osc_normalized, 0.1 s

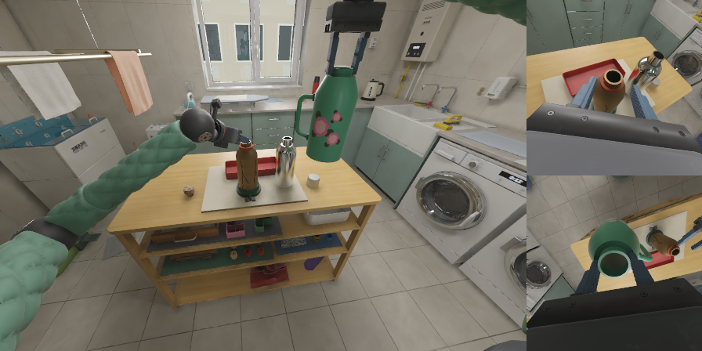R 637 -284 533, 0 0 -100, 9 100 0, 51. L 774 -7 303, 71 -49 -51, -57 -82 0, 60. Base. Head -8 35. Camera 150 -14 572, 81 -11 -58, -14 -99 0

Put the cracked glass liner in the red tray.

[0.000, 0.000, 0.000, 0.000, 0.000, 0.000, 0.24, 0.069, -0.042, -0.049, 0.000, 0.000, 0.000, -0.09, 0.000, 0.000, 0.000, 0.000, 0.000]
